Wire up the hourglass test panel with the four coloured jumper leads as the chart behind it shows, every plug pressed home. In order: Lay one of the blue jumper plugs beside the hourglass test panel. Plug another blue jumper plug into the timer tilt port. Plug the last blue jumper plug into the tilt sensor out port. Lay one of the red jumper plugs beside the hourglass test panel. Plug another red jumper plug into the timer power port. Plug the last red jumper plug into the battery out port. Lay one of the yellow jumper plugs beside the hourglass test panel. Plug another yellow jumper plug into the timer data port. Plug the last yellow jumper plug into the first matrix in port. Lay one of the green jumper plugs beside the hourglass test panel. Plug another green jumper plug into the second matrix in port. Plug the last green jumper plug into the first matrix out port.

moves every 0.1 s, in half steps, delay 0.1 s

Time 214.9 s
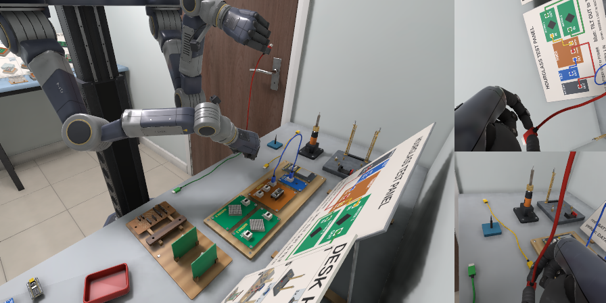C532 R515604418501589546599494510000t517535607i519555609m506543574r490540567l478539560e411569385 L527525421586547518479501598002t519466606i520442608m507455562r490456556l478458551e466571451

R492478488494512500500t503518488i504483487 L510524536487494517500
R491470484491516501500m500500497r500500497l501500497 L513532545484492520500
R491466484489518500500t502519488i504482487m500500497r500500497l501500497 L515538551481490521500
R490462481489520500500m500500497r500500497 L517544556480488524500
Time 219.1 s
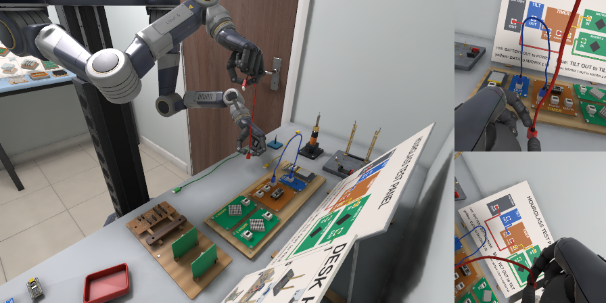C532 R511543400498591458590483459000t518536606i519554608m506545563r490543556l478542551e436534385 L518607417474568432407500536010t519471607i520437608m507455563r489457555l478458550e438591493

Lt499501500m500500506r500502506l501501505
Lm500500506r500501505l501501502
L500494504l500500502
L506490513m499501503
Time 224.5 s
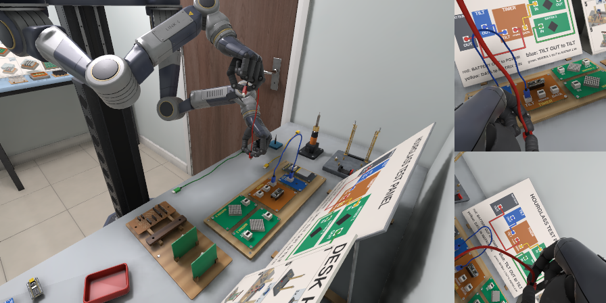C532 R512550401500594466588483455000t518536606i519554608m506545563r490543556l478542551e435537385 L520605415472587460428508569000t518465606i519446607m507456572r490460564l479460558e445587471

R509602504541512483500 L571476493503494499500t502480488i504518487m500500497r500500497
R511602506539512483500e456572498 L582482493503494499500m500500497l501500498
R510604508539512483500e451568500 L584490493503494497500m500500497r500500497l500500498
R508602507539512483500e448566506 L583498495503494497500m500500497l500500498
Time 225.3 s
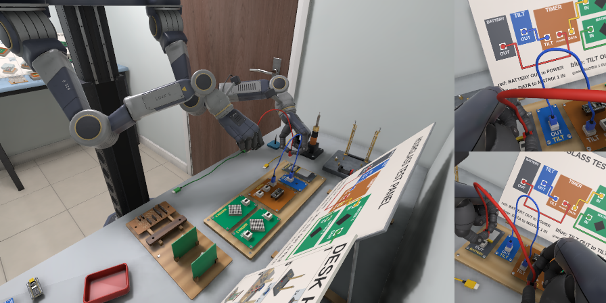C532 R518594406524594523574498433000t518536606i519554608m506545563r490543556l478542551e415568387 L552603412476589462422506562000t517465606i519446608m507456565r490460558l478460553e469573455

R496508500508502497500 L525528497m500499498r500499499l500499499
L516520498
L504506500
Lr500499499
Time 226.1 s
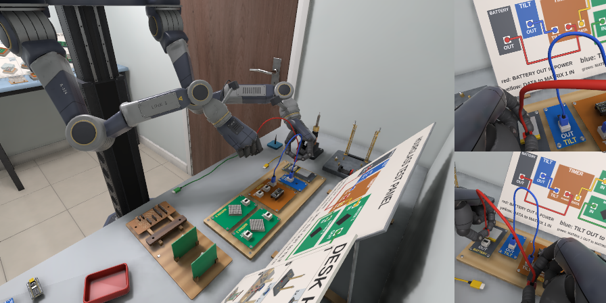C532 R518596406527592529573500432000t518536606i519554608m506545563r490543556l478542551e411571388 L556608412477589461421507561000t517465606i519446608m507455563r490458556l478458551e472572456

L497516503500508500500
L497508501500506500500
L497504501500504500500
L497506501501506498500
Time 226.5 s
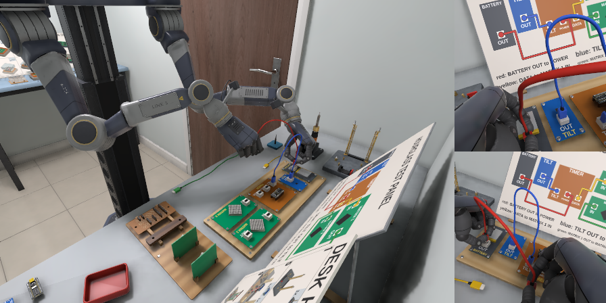C532 R518596406527592529573500432000t518536606i519554608m506545563r490543556l478542551e411571388 L556611412475589463425506566000t517465606i519446608m507455563r490458556l478458551e474571457

L496510500504510495500
L496514500507512492500
L495516502504498495500
L496516505499482502500
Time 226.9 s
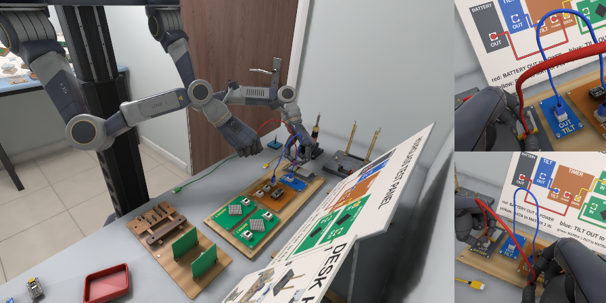C532 R518596406527592529573500432000t518536606i519554608m506545563r490543556l478542551e411571388 L556612412477591467429508570000t518465606i519446608m507455563r490458556l478458551e476571457

L498516506491472512500
L499516508487470517500e481506495
L498516506495492507500
L497518503508516495500
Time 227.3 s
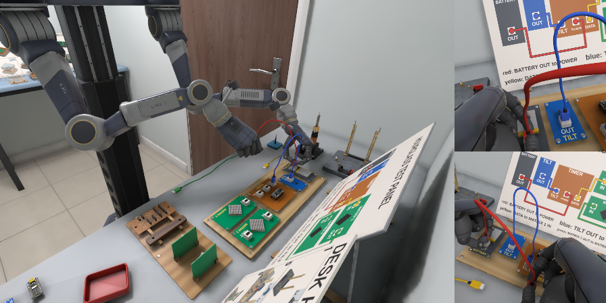C532 R518596406527592529573500432000t518536606i519554608m506545563r490543556l478542551e411571388 L556612412478587456417507556000t518465606i519446608m507455563r490458556l478458551e471573457

L497516503508516495500
L498514506
hold
hold
L501514509
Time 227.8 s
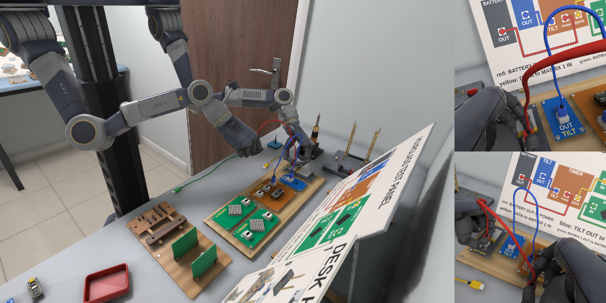C532 R518596406527592529573500432000t518536606i519554608m506545563r490543556l478542551e411571388 L556613412477589461423507563000t519465606i519446608m507455563r490458556l478458551e473572457

L502514511
R499500502 L502516511
hold
hold
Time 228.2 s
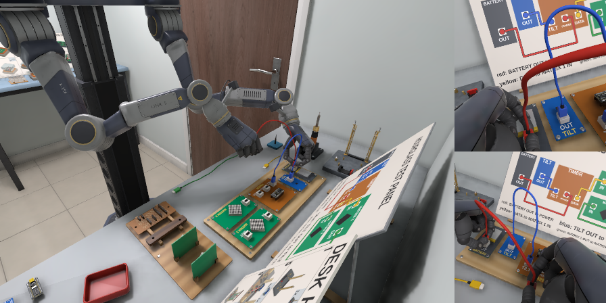C532 R517596406527592529573500432000t518536606i519554608m506545563r490543556l478542551e411571388 L556613412477589461423507563000t520465606i519446608m507455563r490458556l478458551e473572457

hold
L502520511
L504522512
L502524511
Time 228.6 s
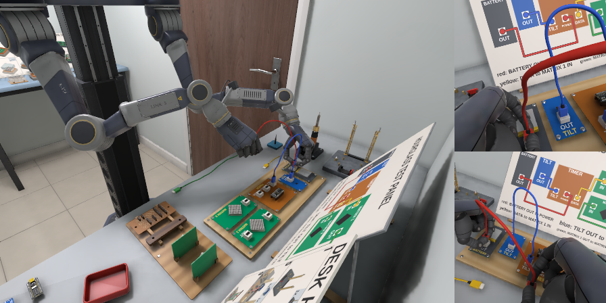C532 R517596406527592529573500432000t518536606i519554608m506545563r490543556l478542551e411571388 L556613412477589461423507563000t520465606i519446608m507455563r490458556l478458551e473572457

L498524510
L496522509
hold
L495518507
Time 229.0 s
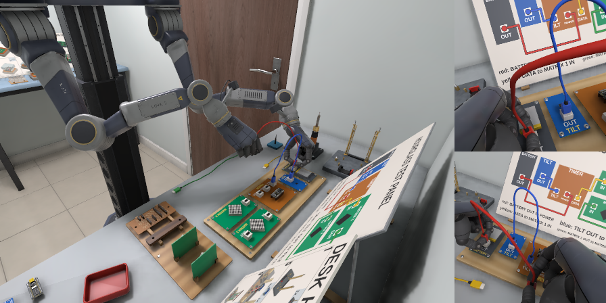C532 R518596406527592529573500432000t518536606i519554608m506545563r490543556l478542551e411571388 L557614413477589461423508563000t520465606i519446608m507455563r490458556l478458551e474572457

hold
Lt500482490i504519486r500499499
L492518503
L491518501
L491520501
hold
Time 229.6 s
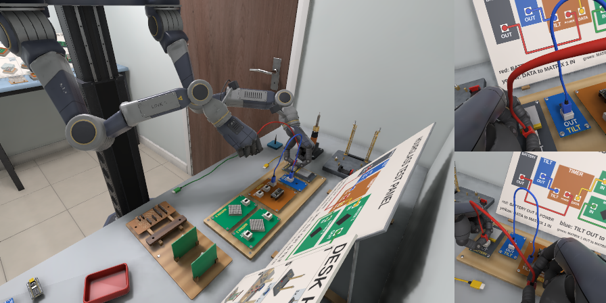C532 R518596406527592529573500432000t518536606i519554608m506545563r490543556l478542551e411571388 L557615413477589461422508563000t520465606i519446608m507455563r490457556l478458551e474572458

hold
L488520498
L487522495
hold
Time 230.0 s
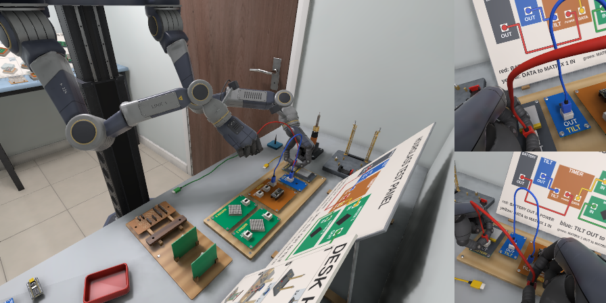C532 R518596406527592529573500432000t518536606i519554608m506545563r490543556l478542551e411571388 L557615413478589461422508563000t519465606i519446608m507455563r490457556l478458551e473572458

L488516498
hold
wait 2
Rt501519488i504481486 L490510498
L491506496501498503500
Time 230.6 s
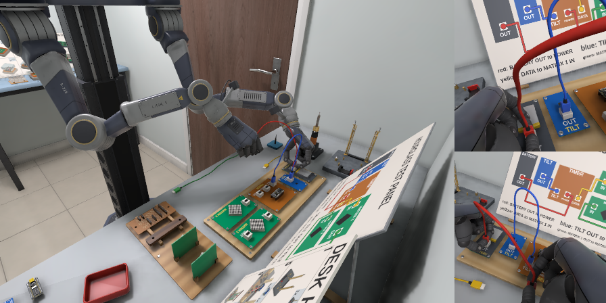C532 R518596406527592529573500432000t518536606i519554608m506545563r490543556l478542551e411571388 L557616413477589461422508563000t519465606i519446608m507455563r490457556l478458551e473572457

L493500497
L493496495500498500500
L493496495500498500500
hold
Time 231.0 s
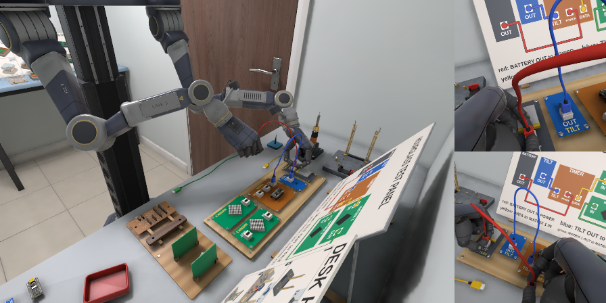C532 R518596406526592529573500432000t517536607i519554608m506545563r490543556l478542551e411571388 L557615413477589461421507561000t519465606i519446608m507455563r490457556l478458551e472573457

hold
Lt500486492i503515489
Lt500495498i501506497
Lt500501500i500499500
Lt501502500i500498500
L494498498t501504500i500496500
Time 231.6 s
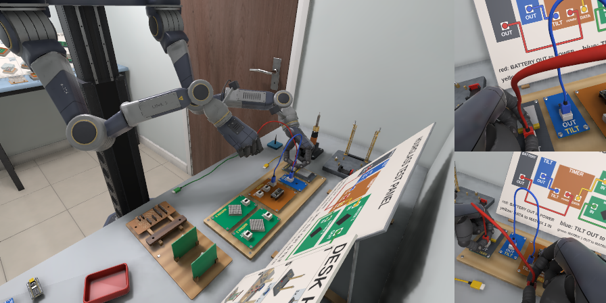C532 R518596406527592529573500432000t517536607i519554608m506545563r490543556l478542551e411571388 L557615413477589461421506561000t518465606i519446608m507455563r490457556l478458551e472573457

Lt500505500i499496500
Lt499507501i498490499m500501505r500502504l500501501
Lt499503500m500501506l501502505
Li499494500m500500506r500502507l500501504
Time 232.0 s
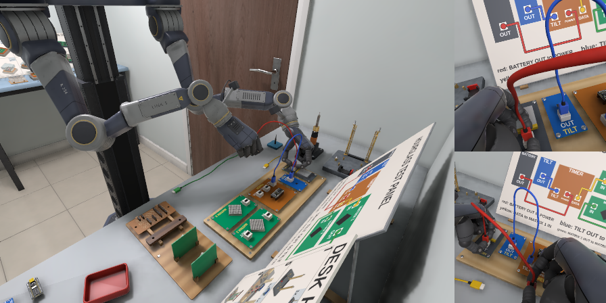C532 R518596406527592529573500432000t517536607i519554608m506545563r490543556l478542551e411571388 L556615412477589461421506561008t518471606i518440608m507455563r490458556l478459551e472573457

Li500499500m500500506l500501503
L499496502t500499500m499500505r500500504l500500502
L502488505m499501504r500500502
L506476511r500500502l501500502
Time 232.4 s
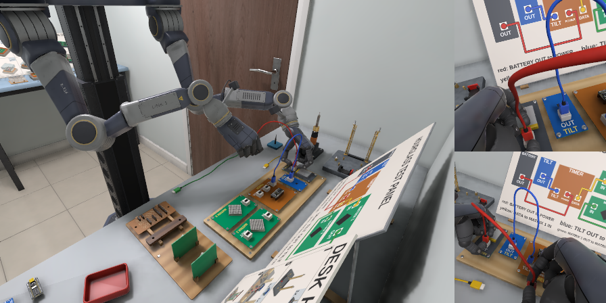C532 R518596406527592529573500432000t517536607i519554608m506545563r490543556l478542551e411571388 L556615412477589461421506561011t518472606i518435608m507456572r490460563l478460556e472573457

L512462519m500500501r500500502
R499500497 L516446525m500500501l500500502
R508502484501504496500 L511422528503502499500
R518504470500506494500 L493408525504506500500e518478486
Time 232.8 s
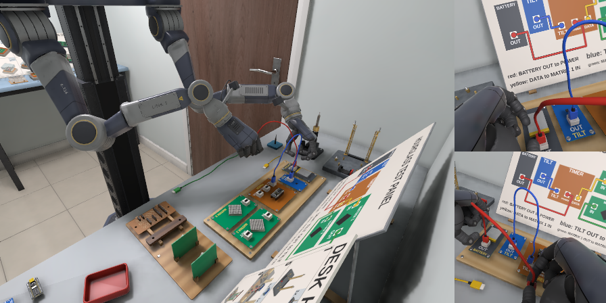C532 R518597406526592529573500432000t517536607i519554608m506545563r490543556l478542551e411571388 L559607416477589461421507561011t518471607i518435608m506457574r490460565l479460558e475571457

R524508460501506492500 L453426527506506502500e488498487
R529512453503506493500 L415454526506506502500l501501501e456524498
R529514453503508493500 L398488527506508502500e436542512
R525514456501508492500 L398516525506508502500e431546525
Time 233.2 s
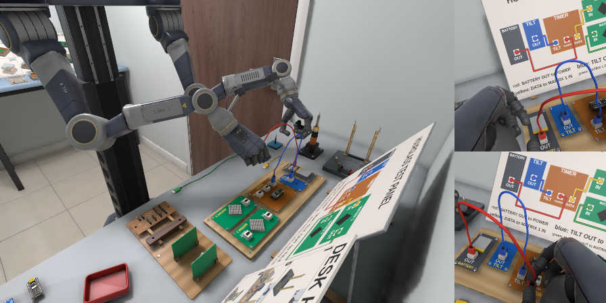C532 R524599397532590529570498429000t517536607i519554608m506545563r490543556l478542551e412570387 L550592422476591465423504564010t518471607i518435608m506457574r490459566l478460559e472572455

R518516468501506492500 L424534520506508502500e443538527
R512516479501506492500 L455538513506506502500
R509528482500504494500 L477526504504504501500
R508536484
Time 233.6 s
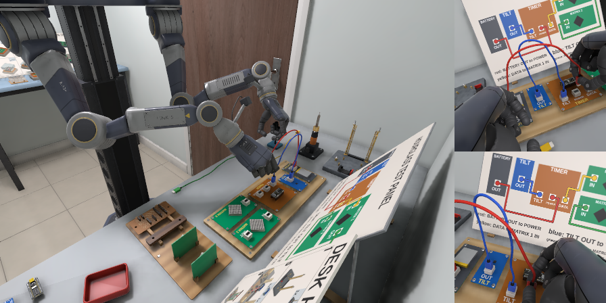C532 R529602390538588528566495425000t517536607i519554608m506545563r490543556l478542551e413569387 L534597427474592471426501568010t518471607i518435608m506457574r490459566l479461560e459580461

R504526491 L497500501
hold
R497498501
hold
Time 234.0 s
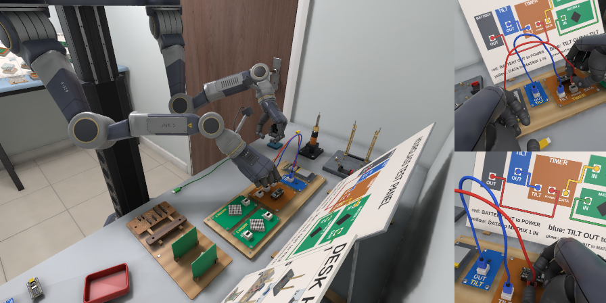C532 R531608387540587528566494425000t517536606i519554608m506545563r490543556l478542551e414569388 L533598427474592471427500568010t518471607i518435608m506457574r490459566l479461560e458580461

hold
R498506499501504498500
R500514500501506496500
R499514502
